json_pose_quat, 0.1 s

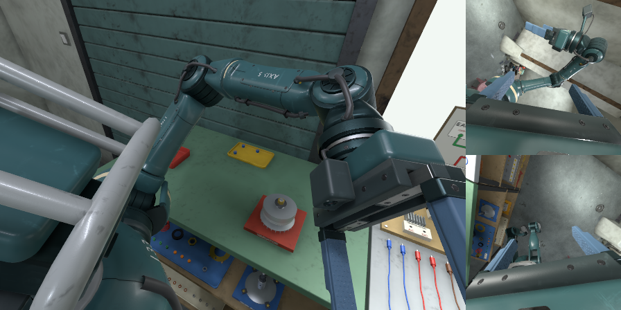R 384 -317 322, 0 0 -100, 0 -100 0, 110. L 329 -121 460, -23 -89 -38, 6 -41 91, 110. Base. Camera 202 -155 633, 17 80 -58, 98 -18 4
{"right": {"position": [0.384, -0.317, 0.322], "rotation": [0.000, 1.000, -0.001, 0.000], "gripper": 0.110}, "left": {"position": [0.329, -0.121, 0.460], "rotation": [0.543, 0.831, -0.037, -0.114], "gripper": 0.110}, "base": [0.000, 0.000, 0.000]}

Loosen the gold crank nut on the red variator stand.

{"left": {"position": [0.356, -0.118, 0.505], "rotation": [0.658, 0.745, 0.033, -0.103]}}
